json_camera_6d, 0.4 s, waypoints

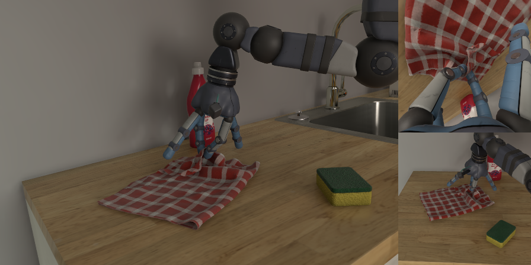R 16 39 731, -18 93 32, -63 -36 69, 0, tips 0 -4 148, 102 0 139, 0 10 150, -101 0 140. Base. Camera 276, -7 -96 -26
{"arm": {"position": [0.016, 0.039, 0.731], "rotation": [-0.757, 0.074, -0.649, -0.626, -0.363, 0.690], "gripper": 0.000, "thumb": [0.000, -0.004, 0.148], "index": [0.102, 0.000, 0.139], "middle": [0.000, 0.010, 0.150], "ring": [-0.101, 0.000, 0.140]}, "base": [0.000, 0.000, 0.000]}

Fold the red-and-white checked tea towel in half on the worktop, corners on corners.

{"arm": {"position": [0.015, 0.018, 0.723], "rotation": [-0.880, -0.008, -0.476, -0.442, -0.358, 0.822], "gripper": 0.001, "thumb": [0.000, 0.009, 0.141], "index": [0.097, 0.000, 0.142], "middle": [0.000, -0.011, 0.139], "ring": [-0.098, 0.000, 0.142]}, "base": [0.000, 0.000, 0.000]}
